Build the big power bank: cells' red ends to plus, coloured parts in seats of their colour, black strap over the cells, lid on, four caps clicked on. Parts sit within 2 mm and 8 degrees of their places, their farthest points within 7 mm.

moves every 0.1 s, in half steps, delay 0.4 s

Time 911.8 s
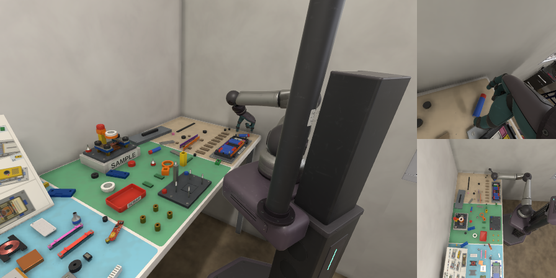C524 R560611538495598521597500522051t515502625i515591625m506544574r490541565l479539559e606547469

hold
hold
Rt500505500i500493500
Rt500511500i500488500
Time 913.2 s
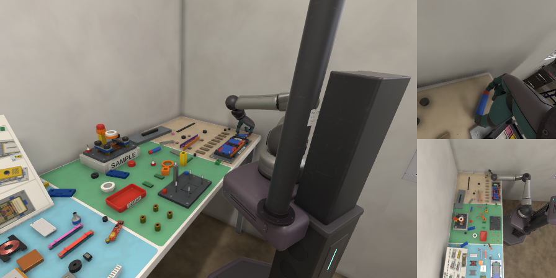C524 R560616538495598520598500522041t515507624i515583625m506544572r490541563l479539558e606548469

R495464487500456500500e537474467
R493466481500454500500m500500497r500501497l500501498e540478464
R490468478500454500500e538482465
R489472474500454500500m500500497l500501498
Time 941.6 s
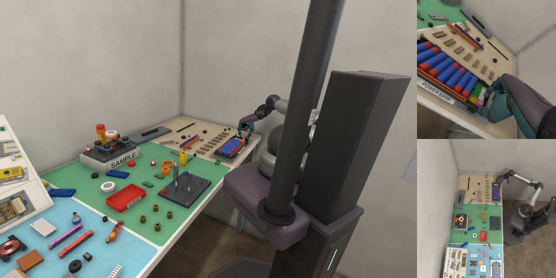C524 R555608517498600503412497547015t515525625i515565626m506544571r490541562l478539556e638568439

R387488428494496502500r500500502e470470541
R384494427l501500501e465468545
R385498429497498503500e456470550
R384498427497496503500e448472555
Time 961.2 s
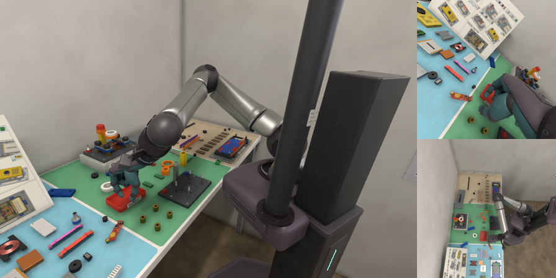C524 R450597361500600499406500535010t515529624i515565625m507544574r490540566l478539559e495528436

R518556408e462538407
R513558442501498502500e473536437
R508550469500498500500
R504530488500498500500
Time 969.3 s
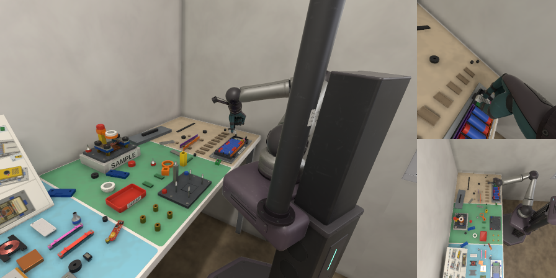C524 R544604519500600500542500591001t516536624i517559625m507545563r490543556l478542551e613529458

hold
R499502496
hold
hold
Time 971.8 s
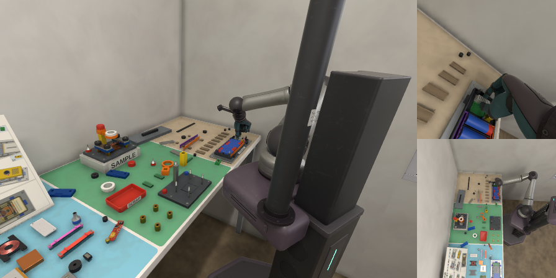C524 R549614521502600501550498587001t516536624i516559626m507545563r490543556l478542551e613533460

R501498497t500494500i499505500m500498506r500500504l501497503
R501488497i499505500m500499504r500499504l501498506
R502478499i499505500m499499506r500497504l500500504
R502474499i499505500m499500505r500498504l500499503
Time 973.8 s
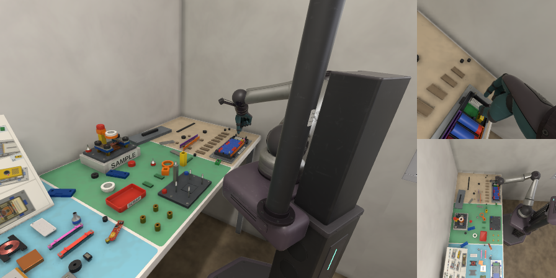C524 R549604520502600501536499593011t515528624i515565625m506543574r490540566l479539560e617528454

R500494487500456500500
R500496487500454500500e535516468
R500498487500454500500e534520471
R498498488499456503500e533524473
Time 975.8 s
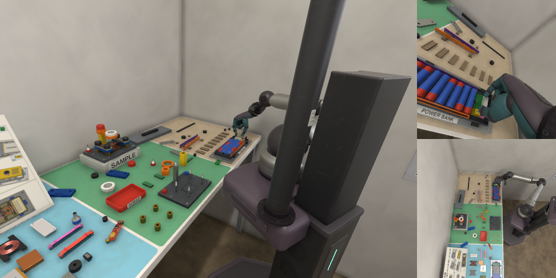C524 R548607514500600500417500555011t515528624i515565625m506543574r490540566l479539560e637553441

hold
hold
R499506498
R497514499499500498500e501512502
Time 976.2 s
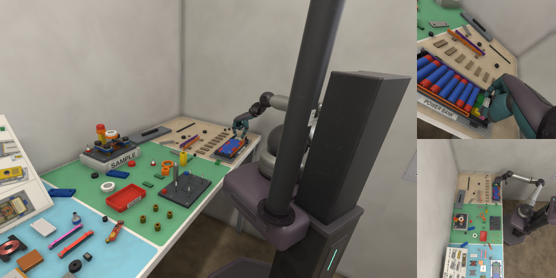C524 R548608514500600500412500548011t515528624i515565625m506543574r490540566l479539560e637556442

R497518499
R497516499
R499514498
R502512499
R502512499
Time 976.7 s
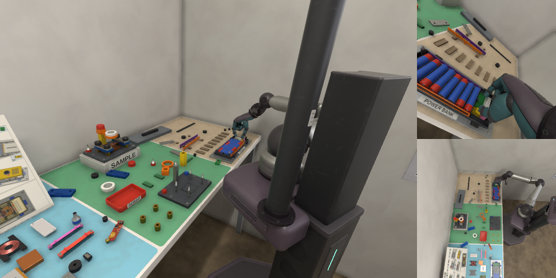C524 R548610514500600500412500548011t515528624i515565625m506543574r490540566l479539560e636558442

R503516501
hold
hold
R500510500
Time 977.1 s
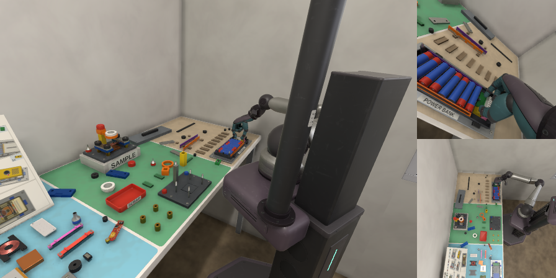C524 R548612514501600500412501548010t515529624i515565625m506543574r490540566l479539560e636558442

Rt499500501
hold
R499508498t499503500i500496500
R499496498t499503500
R493480498501500502500t499502500i500501500
R467466497501502502500t500507499i501496499m500500499r500500499l500500499
R435458492501504502500t500509498i501493498m500500497r500500497l500500497e475466530
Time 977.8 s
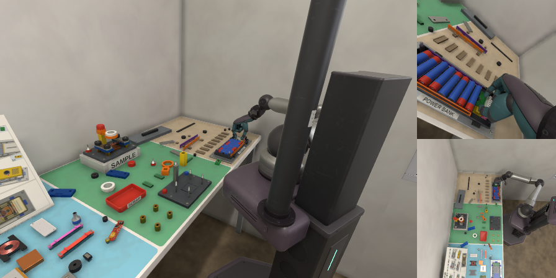C524 R548612515501600500412501548010t516529625i515565625m506543574r490540566l479539560e636558443

R402466489500504500500t499500500i500499501m500500501r500500501l500499500e460462549
R383478487500506500500t500501499i499500500m500500501r500500501l500500501e444462563
R371488485502506499500t500495501i499503501m500500502e432460570
R367494485502506499500e422460571
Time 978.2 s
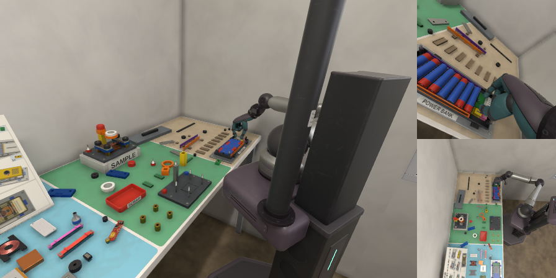C524 R545609515500600499413500548003t515534624i516561625m506543573r490540565l479539559e634554445

R367496485503506501500e413464570
R367498486501508502500e408470568
R369500486501508502500e402472563
R371502485500506500500e396476559
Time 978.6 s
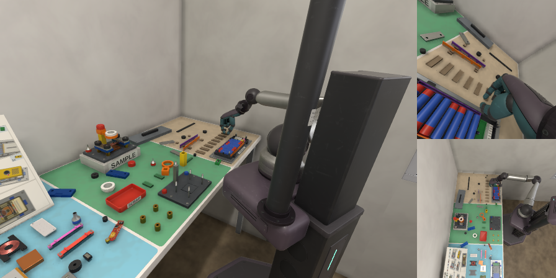C524 R525605513501600500414501551003t515534624i516561625m506543574r490540566l479539559e623547457

R379506484502506499500e398484552
R393512488503506501500
R422518490
R449520493
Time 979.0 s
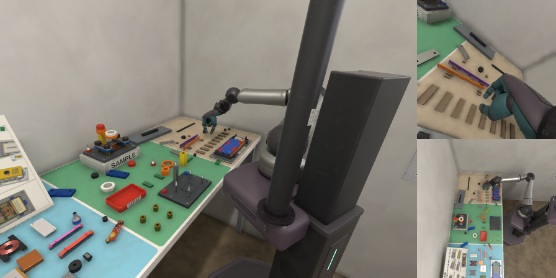C524 R501605511500600499417501555005t515532624i515561625m506543574r490540566l479539559e606542468

R475516496500502500500
hold
hold
hold
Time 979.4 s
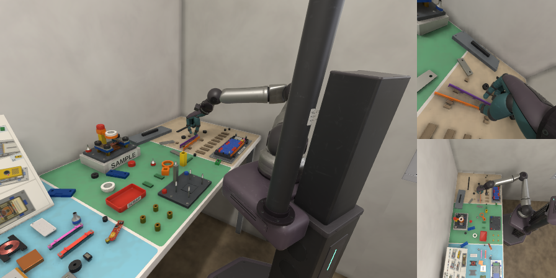C524 R484608509500600500418500557005t515532624i515561625m506543574r490540566l479539559e592541474

R501498497
hold
R501506497
R502520499501500502500
R500532500
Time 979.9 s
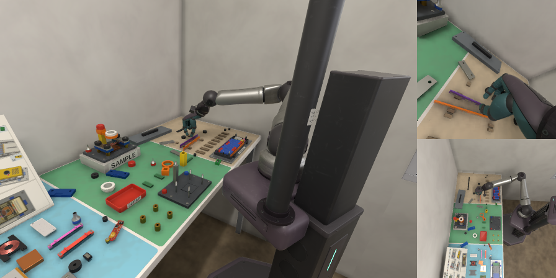C524 R481609509500600500419500558005t515532624i515561625m506543574r490540566l479539559e590542475

R500534500
R499524498
R501512497e499512503
Re503510501
hold
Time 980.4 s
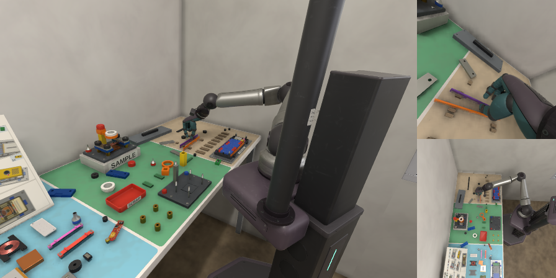C524 R481614509500600500419500558005t515532624i515561625m506543574r490540566l479539559e590543476

hold
Rt500505500i501496500
hold
Rt500505500i501495500
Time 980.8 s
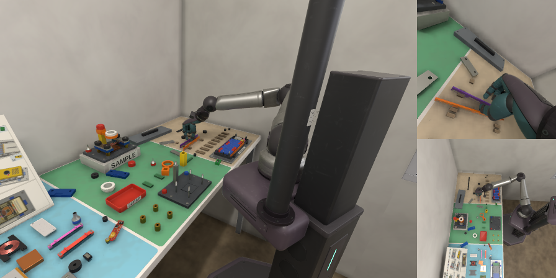C524 R481615509500600500419500558005t515532624i515561625m506543574r490540566l479539559e590545476

Rt500505500i500496500
Rt500504500i500496500
Rt500504500i500495500
Rt500501500i500498500
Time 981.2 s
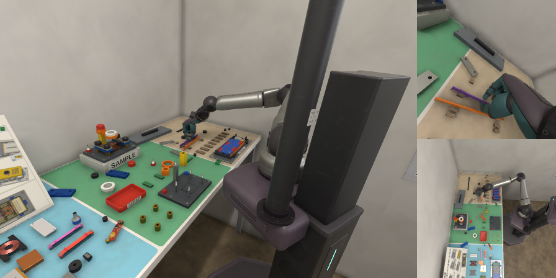C524 R481615509500600500419500558000t515537624i516557625m506543574r490540566l479539559e590545476

Rt500505498i501495498m500500499r500500499l500500499
Rt501509496i502492496m500500497r500500497l500500497
Rl501500497
Rt501509497i501491497m500500497r500500497
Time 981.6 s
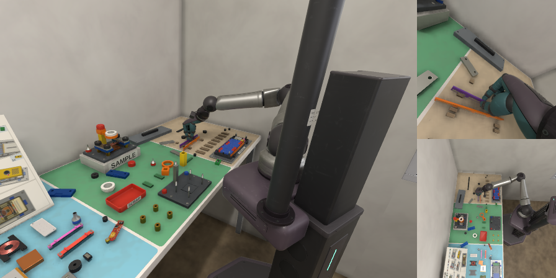C524 R481615509500600500419500558000t515539625i516555626m506543574r490540566l479539559e590545476

R499484498m500500497r500500497l501501498
R502470499m500500497l500500498
R513450495m500500497r500500497l500500498
R531440491m500500497r500500497l500500498e531470480
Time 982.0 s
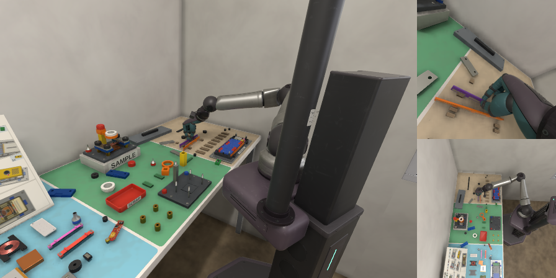C524 R481615509500600500419500558000t515541624i517554625m506543571r490540563l479539556e590545476

R562442482e560474467
R591454475m500500497r500501498l500501498e585480454
R612470470e602486442
R622484466e607492431
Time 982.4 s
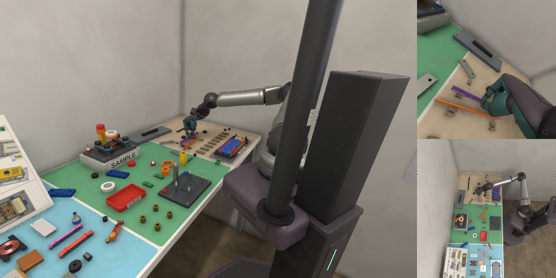C524 R483608508500600500419500558000t515540624i516554626m506544567r491540559l479540554e593541474

R623494464m500501498r499501499l500501499e607502425
R623504464e602508418
R614510467e592516420
R599518473r500502499e576520428
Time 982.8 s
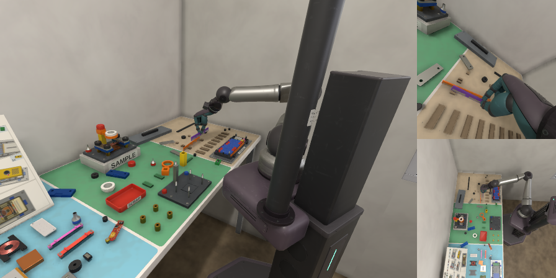C524 R501602504499600501419499558000t515540624i516554626m507544564r491541557l479541552e610538464

R569522479e553518447
R544526486e531516468
R521518492e512512487
R508510497499500498500
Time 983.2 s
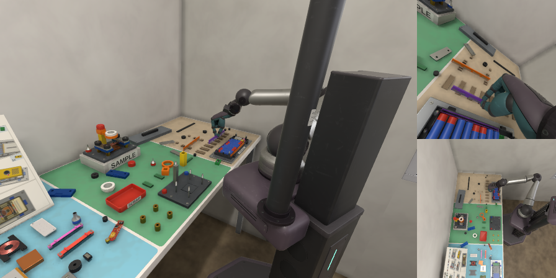C524 R522604498499600500419499558000t515540624i516554626m507545563r490542556l478542551e627540450

R501502497
hold
hold
R501498497503500503500
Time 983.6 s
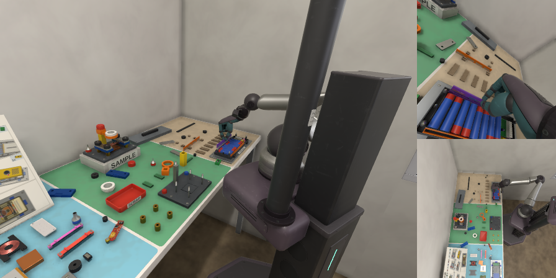C524 R527607497500600500419500558000t515540624i516554626m507545563r490543556l478542551e631542446

R501500497507498508500
R503502497511498513500
R502502495512498517500
R505502496512500515500
R502500495509500512500
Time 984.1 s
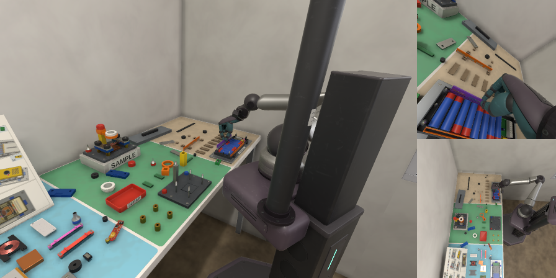C524 R527607497499600501419499558000t515540624i516554626m507545563r490543556l478542551e632543445

R501500497
R501500497503498503500
hold
hold
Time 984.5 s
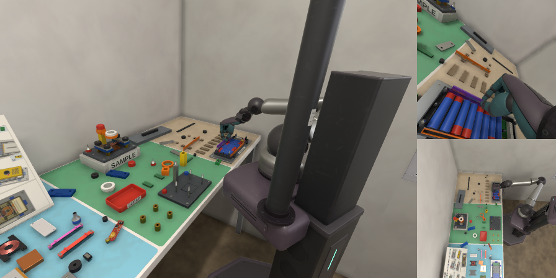C524 R528608496490599508419488557000t515540624i516554626m507545563r490543556l478542551e636547441

hold
R497500499497502499500
R497504499497502497500
R497508499
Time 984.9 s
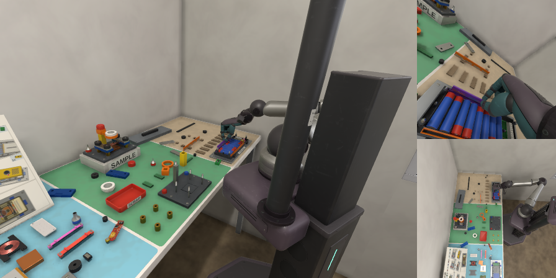C524 R528608496488599510419485556000t515540624i516554626m507545563r490543556l478542551e637548440

R499510498
R502510499499500498500
R500508500
R500508500e503508501
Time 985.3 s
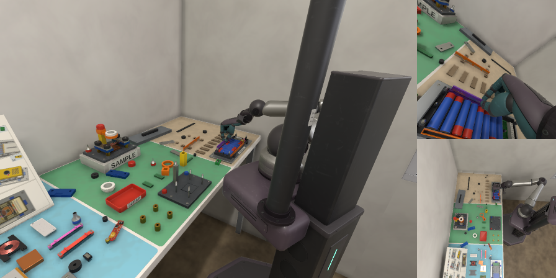C524 R527609496489599508419486557000t515540624i516554626m507545563r490543556l478542551e636548441

R499508498e501512502
R499508498
hold
R499502498
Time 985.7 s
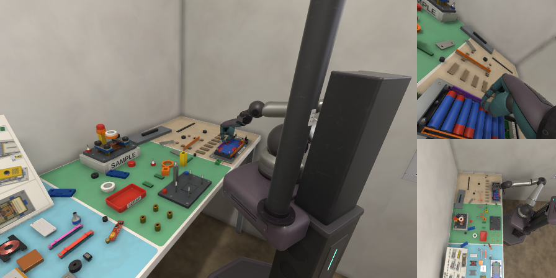C524 R528611497490599508419487557000t515540624i516554626m507545563r490543556l478542551e635548441

hold
hold
R499500498t501504499i501495498
R499498498t500499500i500499500
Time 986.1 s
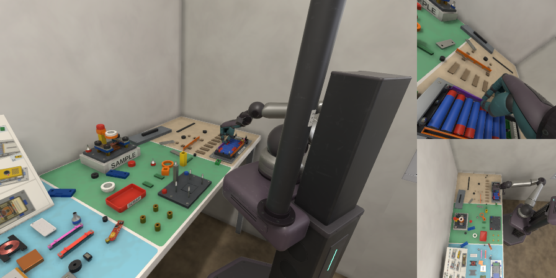C524 R528611496490599508419487557000t515540624i516554626m507545563r490543556l478542551e636549441

R497496499495500493500t500498500i500502500
R496494501491500486500t500496500i499504500
R492494503486500479500t500495500i499506500m500500502r500499502l500499501
R493494505484500478500t500495500m500497504r500497503l500500503
R492494503484500478500m500499507r500498506l500499503
R494492502484500480500i500501500m500500504r500499504l501498506
R494490502486500479500m500500502e460478536
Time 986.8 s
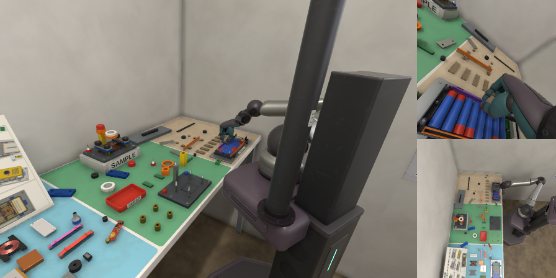C524 R527611497497600503418495557000t515536624i516558626m507545563r490543556l478541551e632545445

R494492502486500479500m500500502r500500502l500500503e461480533
R496494501r500500502l500500502
R497496499495500493500m500500502r500500502
Rm500500502r500500502
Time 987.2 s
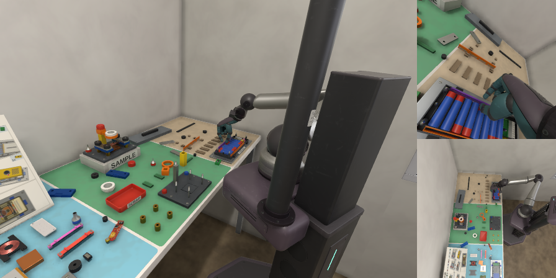C524 R527610497509599493419512557004t515533624i516561626m507543569r490540562l479539557e625539451

R499498498m500500502r500500502
Rm500500502r500500502
hold
Rm499501501
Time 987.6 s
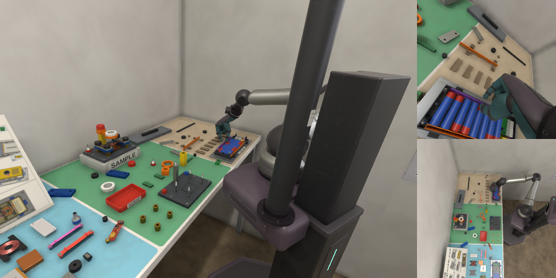C524 R526609497516598489420519556004t515533624i516561626m507543572r490540565l478539559e622537454

R501500497
hold
R502500499
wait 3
Rt500504500i500494500
hold
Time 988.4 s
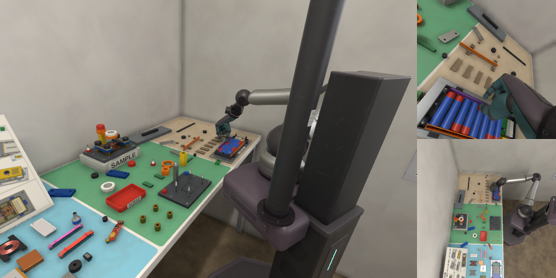C524 R527609497515598489420519556004t515533624i516561626m506544574r490540566l478539559e622538454

Rt500504500i501493499
Rt500504500i501494499
Rt500504500
R499502498t500504500
R499504496t500504500
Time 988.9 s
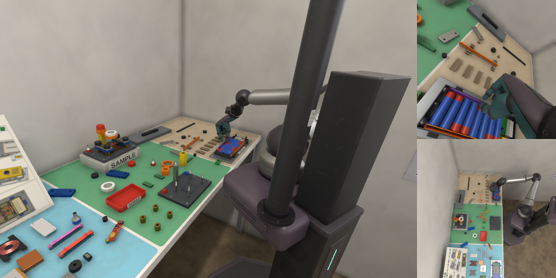C524 R527609498515598489420519556000t515536624i516556626m506544574r490540566l478539559e622538454

R498506494t501504499i501496499
R497508491t501505498i501494498m501500498r500500498l500500498
R496512489t501507497i501492497m501500497r500500497
R495514487m500500497r500500497l501500497
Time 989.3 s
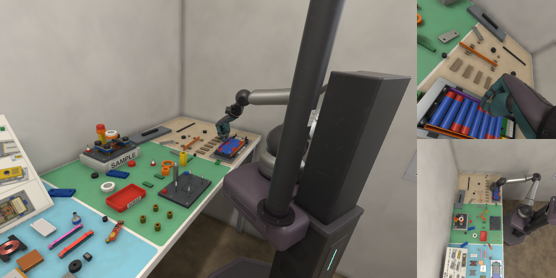C524 R527609498515598489420519556000t515540625i517552626m506544574r490540566l478539559e622538454

R496514489m500500497r500500497l501501498
R497512492r500501498l500501498
Rm500500498r500501498
hold
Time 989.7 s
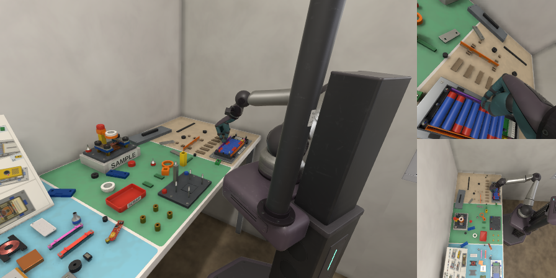C524 R526611496515598489420519556000t514541624i517550625m507544572r490540564l478539558e622538454

hold
R502496499
R505486507
R517482528
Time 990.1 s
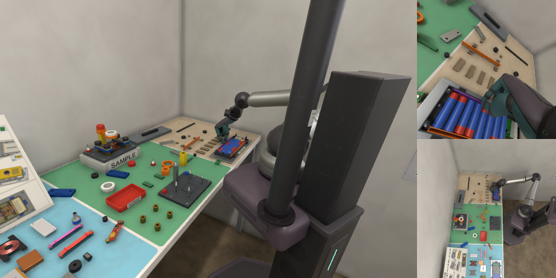C524 R526612496516598489420519556000t512541624i517551625m506544568r490541561l478540555e621538455

R529482551i501492498e508516499
R537490567t503509498i502491497m500500499r500500499l501500499e510526503
R538496569t503510497i502490496m500500498r500501498e506530506
R532502554t503511497i502489496m500500498l500501498
R522506537t503512495i502488495m500500498r499501498
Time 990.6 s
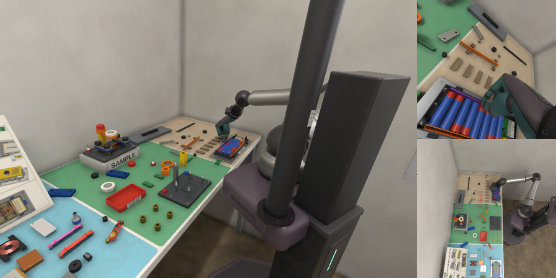C524 R528609500516598489420519556000t513541624i517551625m506544568r490541561l478540555e622538454

R511508519t503513495i502487495m500501498r499501498l500501498
R505510507t503510497i501489496m500500497r500501497l500501498
R500512500t501503499i498497499m500501497r500501498
R499512498i498498499m500500501r500500501l500499500
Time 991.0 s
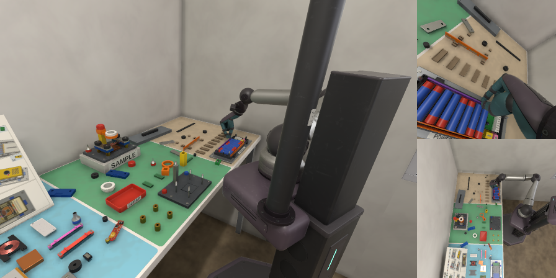C524 R534610511515598489420519556000t514541624i518550625m506544566r490542559l478541553e623542455

R499512498t501503499i499499500m500499504r500499503l501498503
R501510497t502508498i501494498r500498504
R501510497
Rm500500501
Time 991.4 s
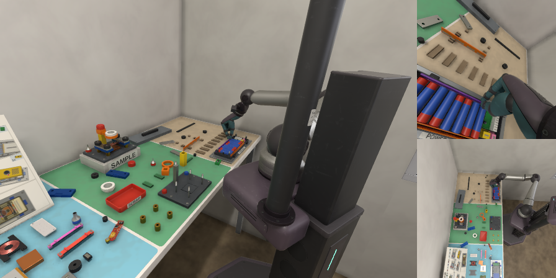C524 R534612512515598489420519556000t513540624i518549625m506545563r490543557l478542552e623543455

hold
Rt502509497i500493497
hold
R501508497
R501496497t503506499i500497499m500500502r500500501l500500501
R495484498t503498500i499506501m500500504r500499503l500500502
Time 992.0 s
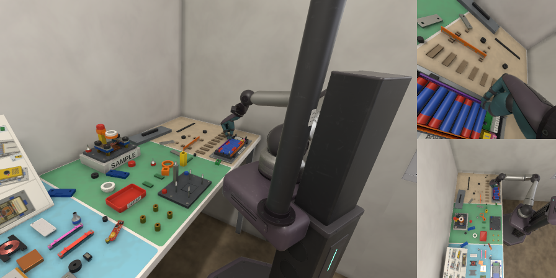C524 R534612512515598489420519556000t513540624i518549625m506544568r490541561l479540554e623543456

R471474491501498504500t503493500i499511500m500500506r500499505e491490505
R443468484504498505500t503492500i499510500l500500502e478490516
R413474478505496509500t501494500e465488528
R397482476508496510500l500500502e452488537
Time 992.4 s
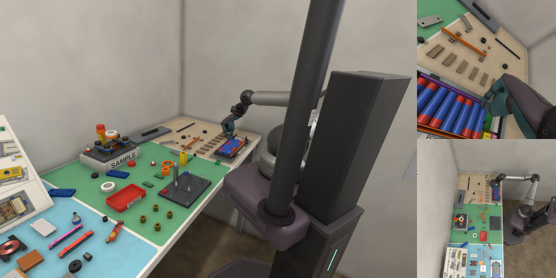C524 R534611512516598489420519556000t513540624i517551625m506544570r490541562l478540555e623543455

R386490473508496510500e445490541
R383496472508498510500e437492544
R384500474507498512500e433496544
R386502473507496512500l501499501e432498542
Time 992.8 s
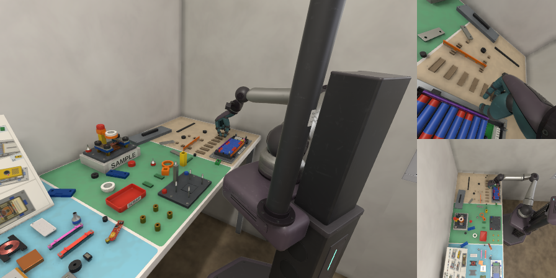C524 R521607509511599492418514555005t515532624i516561625m506544574r490540566l478540558e617541460

R396504476506496511500e433502539
R409506478507496508500e438502533
R434512483505498507500
R457514488504498505500
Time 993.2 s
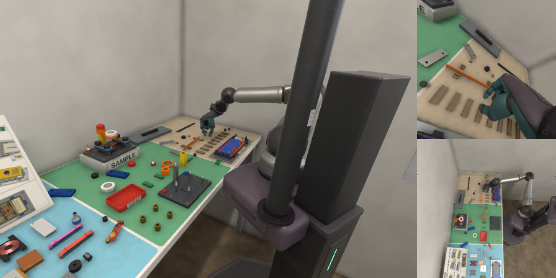C524 R500607505505600496416506554005t515532624i516561625m506544574r490540566l478540559e606539467

R478510493
hold
R497500499501500502500
hold
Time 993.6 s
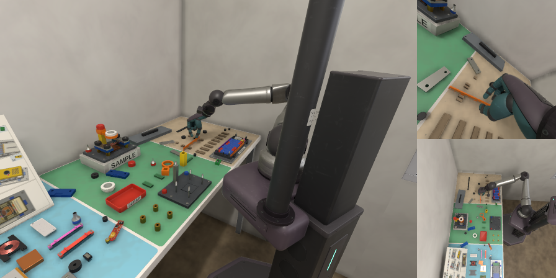C524 R487609502501600499415501553005t515532624i516561625m506544574r490540566l479539559e596540472

hold
R501514497
R502528499
R502534499
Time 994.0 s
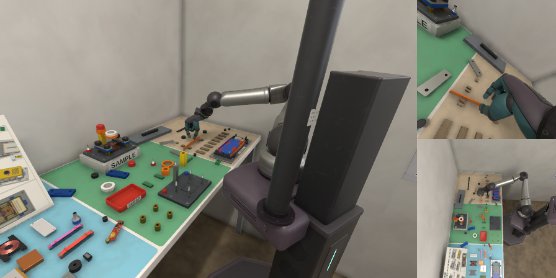C524 R485609502500600500415500553005t515532624i516561625m506544574r490540566l479539559e596540473

R502530499e502522506
R501518497e501516504
hold
hold
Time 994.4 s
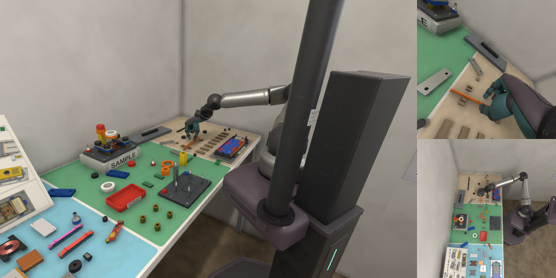C524 R485613502500600500415500553005t515532624i516561625m506544574r490540566l479539559e595542473

hold
Rt499504500i500495500
hold
Rt500504500i501495500
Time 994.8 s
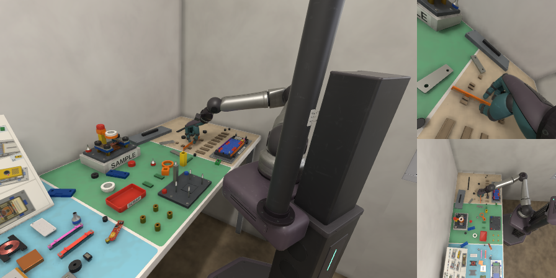C524 R486616502500600500415500552005t515532624i516561625m506544574r490540566l479539559e595544474

Rt501504500i501495500
Rt500504500i500495500
Rt500504500
Rt500501500i500497499
Rt500505498i501493497m500500499r500500499l500500499
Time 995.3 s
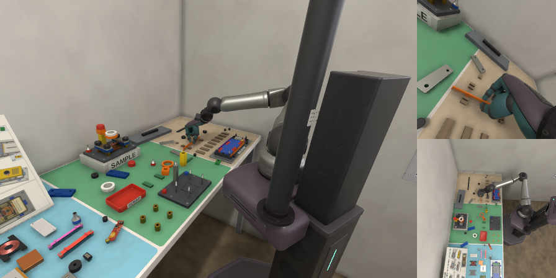C524 R486616502500600500415500552000t515537624i516555626m506544574r490540566l479539559e595544474

Rt501508497i502490496m500500497r500500497l500500497
Rt501509497i501492497l501500497
R499496498i501492497m500500497r500500497
R500484500m500500497r500500497l501501498
